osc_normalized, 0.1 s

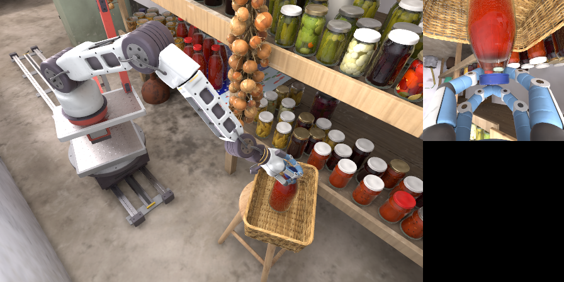R 954 576 231, 38 71 -59, -88 47 0, 31, tips 18 -23 146, 18 25 146, -18 2 146, -18 -7 146. Base. Camera 1269 76 959, -59 32 -74, 47 88 0

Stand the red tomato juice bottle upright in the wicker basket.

[0.001, -0.002, -0.061, 0.000, 0.000, 0.000, 0.73, 0.000, 0.000, 0.000, 0.000, 0.000, 0.000, 0.000, 0.000, 0.000, 0.000, 0.000, 0.000, 0.000, 0.000, 0.000]
